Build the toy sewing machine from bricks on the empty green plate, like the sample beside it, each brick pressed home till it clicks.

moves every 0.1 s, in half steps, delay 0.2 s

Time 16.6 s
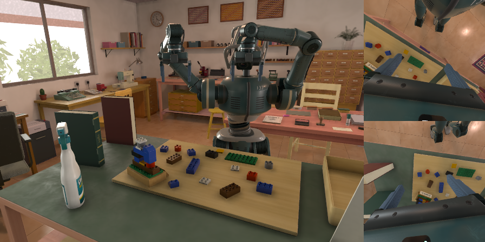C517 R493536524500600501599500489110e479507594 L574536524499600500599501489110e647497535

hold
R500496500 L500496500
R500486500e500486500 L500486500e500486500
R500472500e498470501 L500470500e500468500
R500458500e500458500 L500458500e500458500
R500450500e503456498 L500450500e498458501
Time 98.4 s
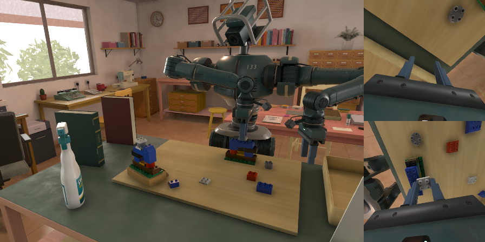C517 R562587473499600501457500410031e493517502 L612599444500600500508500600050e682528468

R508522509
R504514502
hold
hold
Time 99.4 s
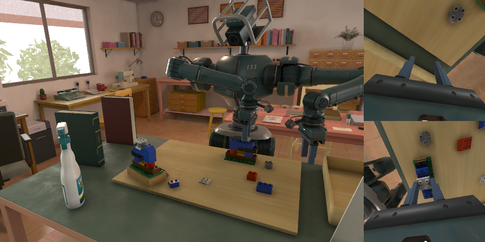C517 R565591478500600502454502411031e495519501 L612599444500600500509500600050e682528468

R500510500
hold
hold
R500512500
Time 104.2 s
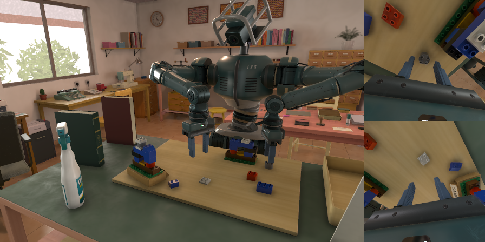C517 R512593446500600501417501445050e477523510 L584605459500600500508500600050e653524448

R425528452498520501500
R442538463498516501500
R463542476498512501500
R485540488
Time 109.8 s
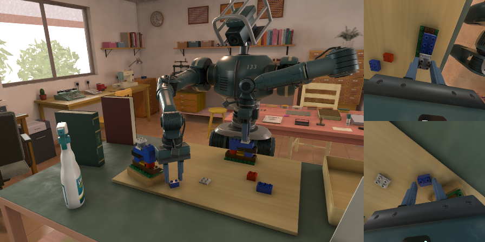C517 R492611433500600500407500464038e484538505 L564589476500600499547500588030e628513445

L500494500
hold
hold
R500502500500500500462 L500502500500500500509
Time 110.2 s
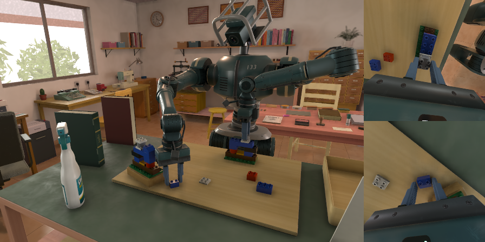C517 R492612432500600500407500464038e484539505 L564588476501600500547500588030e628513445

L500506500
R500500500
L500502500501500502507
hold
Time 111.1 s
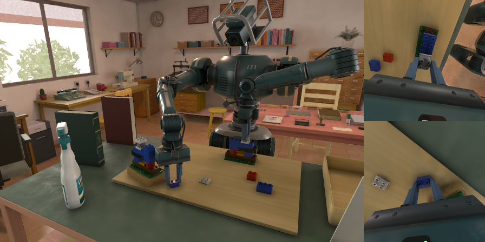C517 R492612432500600500407500464030e484539505 L564589476500600500547500588031e629513445

R496434509500496500500
R493424523502490499500 L500496500
R489430550502486499500 L502478499
R487444574500482500500e428448562 L505462492
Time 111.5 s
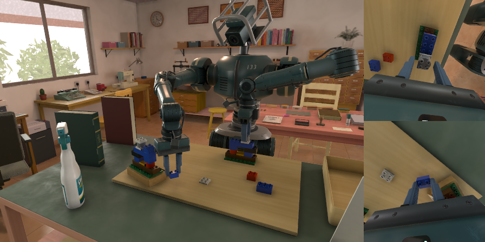C517 R491601434500600500408500461030e481534506 L564588476500600500547500588051e629513445

R491458588499480498500e427456572 L516466466
R500468594501482497500e435468574 L529478437
R516476594502482499500e448474568 L532498416500502500500
R535478589503482501500 L524514407
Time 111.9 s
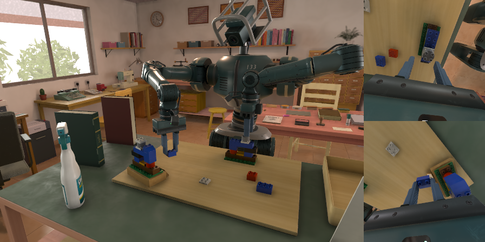C517 R489590450500600499414500449030e467523519 L566582471500600500547500588051e633511446

R551480581503480501500 L505528407500502500500
R565482570502480499500 L482534412500504500500
R577484558502482499500 L457536423e454516487
R586484547502482499500 L436536436e429512485
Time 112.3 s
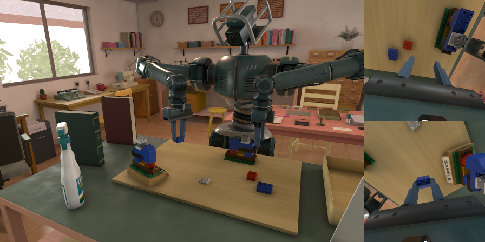C517 R498584469500600499422499437030e458517532 L570585451500600501548500588051e643515447

R593484539502480499500 L420534451497502499500
R597486531502480499500 L408532466
R599488523501482497500e541482453 L402528479498502501500
R598490517501482497500e547480451 L402526486499502503500
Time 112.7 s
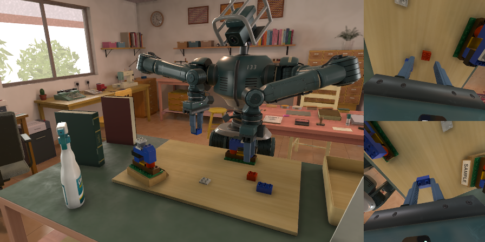C517 R517580479500600500432500426030e460514530 L555593438501600500550499587051e630519444

R601492514499480498500 L399526493499504503500
R598498509500482500500 L401526501
R589502506500484500500 L409524503
R576508504501486497500 L421524505498502501500
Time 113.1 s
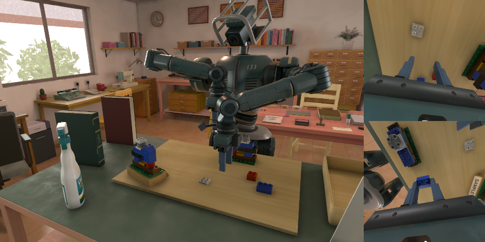C517 R539578483501600500444500417030e471510519 L534599434500600500552499586051e608525444

R552516500501490497500 L445524506
R531518500499494498500 L465522505
R514514500500496500500 L482514502
R503508501500498500500 L494508501
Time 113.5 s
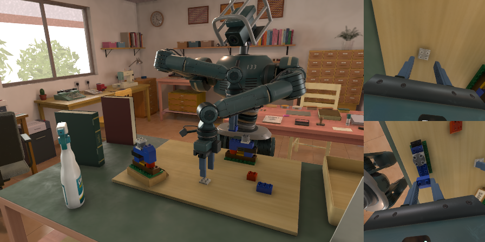C517 R554581484501600501452501412030e482511509 L520604435500600500552500585051e592531450

hold
hold
hold
R499518498
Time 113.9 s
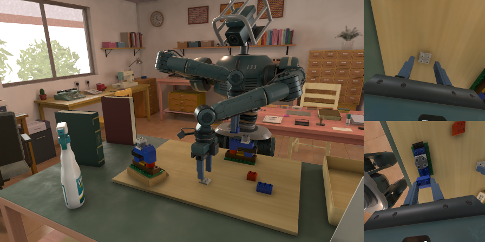C517 R555582484502600500453501412030e484512508 L519606435500600500552500585051e589533451

R498536497
R498536497
R499528498
R500518500
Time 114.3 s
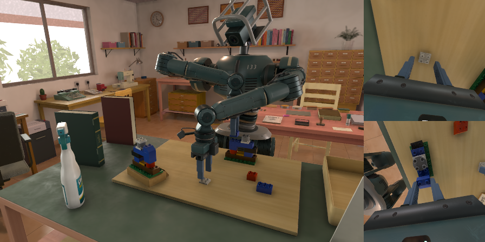C517 R554587484502600501453501412030e484514507 L519606435500600500552500585051e589533451

R500512500
hold
hold
R500512500
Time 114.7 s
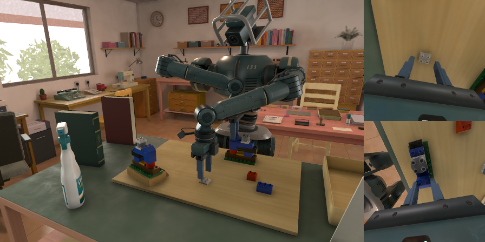C517 R554590483502600500453501412030e484516507 L519606435500600500552500585051e589533451

R500520500
R500520500
R500522500 L500504500
L502520499
L502536499
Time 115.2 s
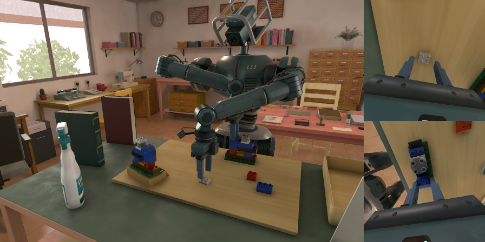C517 R554591483501600500453500412030e484517506 L519606435500600500552500585051e589533451

R500510500 L501534497
R500500500 L499520498
R500498500 L499508498
L500502500
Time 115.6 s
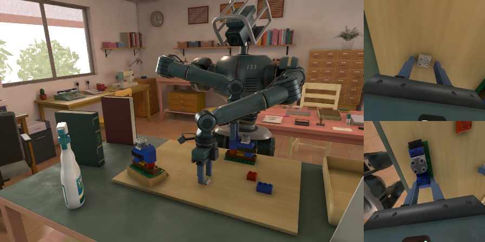C517 R554591483501600500453500412030e484517506 L519611435500600500552500585051e589536451

R500498500
hold
R500498500500500500507 L500500500500500500460
R500502500 L500500500500500500460
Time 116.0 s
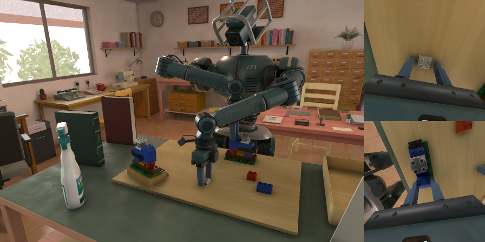C517 R554591483502600501453501412030e484517507 L519613435500600500552500585051e589536451

R500506500 L500500500500500500460
L500500500500500500460
hold
hold
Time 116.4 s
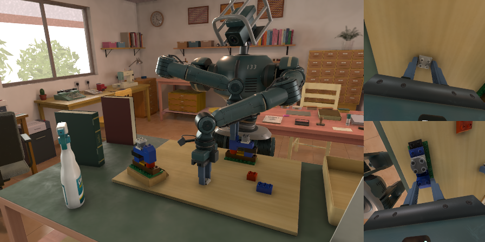C517 R554591483501600500453501412031e484517506 L519613435500600500552500585032e589536451

hold
hold
R500504500500500500519
hold
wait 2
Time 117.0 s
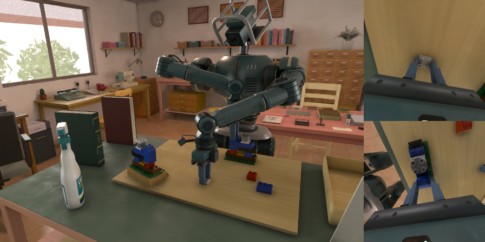C517 R554591483501600500453501412035e484517506 L519613435500600500552500585031e589536451

hold
hold
L502490499
L506470499
R500488500 L526458500500498500500
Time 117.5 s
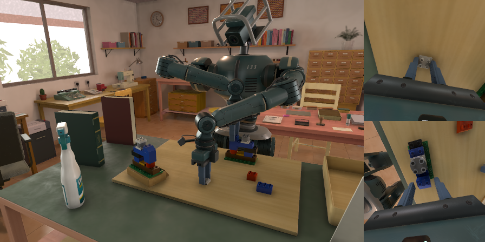C517 R554592483501600500453501412050e484517506 L519613435500600500552500585031e589536451

R497466499 L558458499
R480456494 L582464498502498499500
R448456485 L592466499
R421464479e447482543 L595470504502498499500e594462484
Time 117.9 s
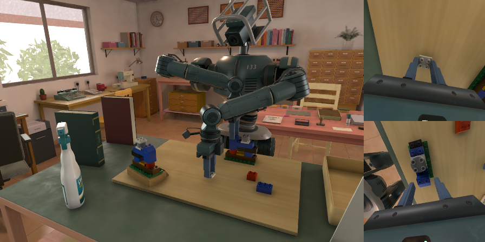C517 R554588483502600500453501412050e484515507 L525605435500600499552501586031e597531447

R407474476e444490547 L595470509
R401480475501500502500e447496547 L595470516501498497500
R400484473 L593470524
R406488474 L587468533502498499500
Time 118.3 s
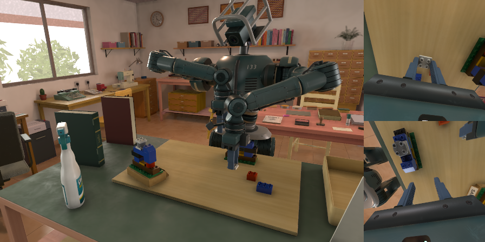C517 R538580479502600500453501412050e473512516 L546597436500600500550500586031e618522443

R414494476499500503500 L581462546502496499500
R434504482 L563460562
R459514488 L542460578
R477516493 L518462588499498498500
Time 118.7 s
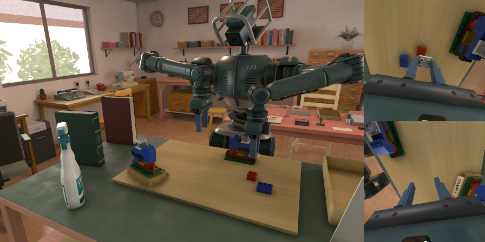C517 R517577473501600500453501412050e463513526 L565590443500600500549500587031e638517445

R492510498 L495468593
R497504499 L478478589502498499500e458472498
L472488579e447474498
R500502500 L473500559
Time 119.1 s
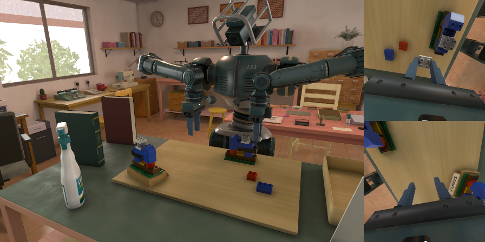C517 R511580472500600500453500412050e462515527 L570582462500600499547501588031e641513447

R502500499 L481512538
L490516518501498502500
L497512507
hold
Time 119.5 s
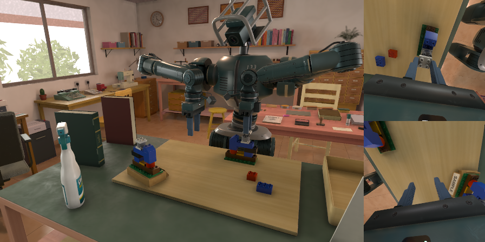C517 R511580472500600500453500412050e462515527 L564581475501600500547500588031e631509446

hold
L499500498
hold
hold
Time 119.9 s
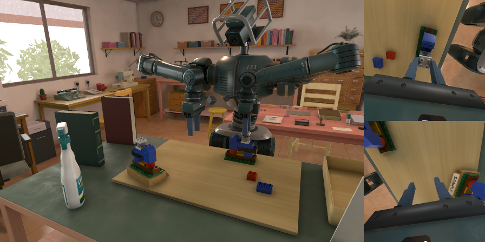C517 R511580471500600500453500412050e462515527 L564583476500600500546500589031e630510446

L501504502
L501506502500502500500
L500510500
L500510500
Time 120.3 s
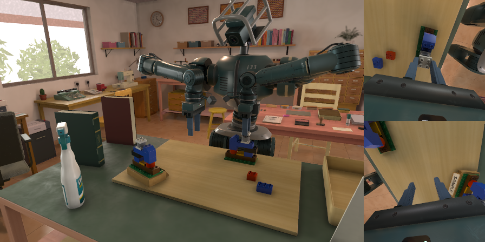C517 R511580471500600500453500412050e462515527 L564584476500600500546500589031e630510446

L500506500
hold
hold
L500510500
L500518500
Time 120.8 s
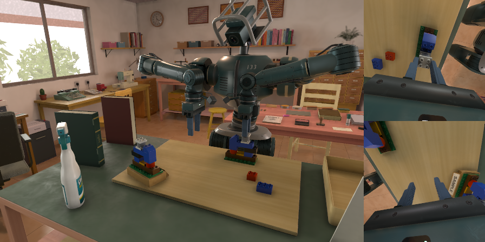C517 R512580471500600500453500412050e462515527 L564585476500600500547500588031e630511446

L500520500
L500520500
hold
L500518500
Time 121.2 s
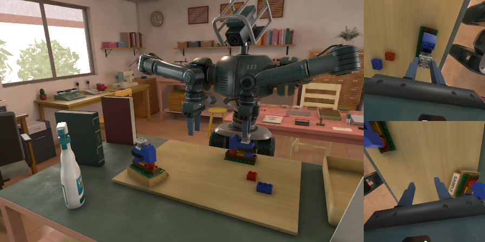C517 R512580472500600500453500412050e462515527 L564585476500600500547500588031e629511445

L500508500
L500496500
L500494500
hold
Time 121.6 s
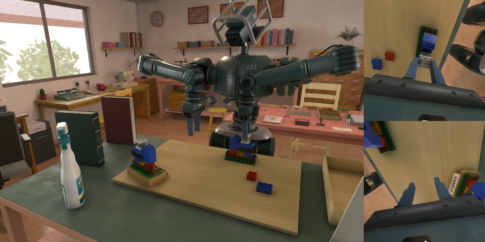C517 R511581472500600500453500412050e462515527 L564585476500600500547500588031e629511445

hold
hold
L500502500500500500507
L500506500
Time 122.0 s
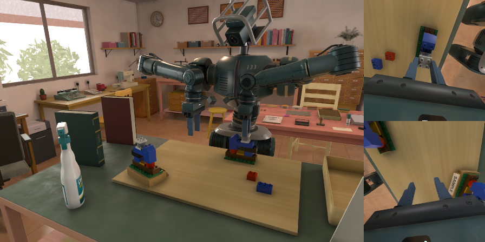C517 R511580471500600500453500412050e462515527 L564585476500600500547500588031e630511446

hold
L500502500
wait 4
L500502500500500500519
hold
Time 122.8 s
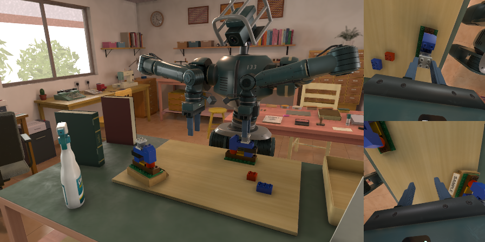C517 R511580471500600500453500412050e462515527 L564585476500600500547500588031e629512445

hold
hold
hold
hold
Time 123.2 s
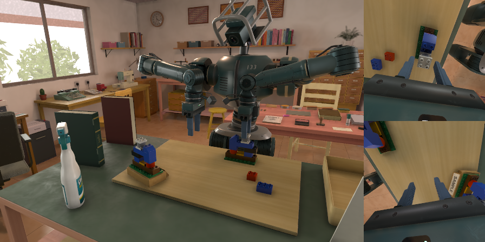C517 R511580471500600500453500412050e462515527 L564586476500600500547500588050e629512445

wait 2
L501488497
L503468493
L508456476
L515454448
L520456426e552490512
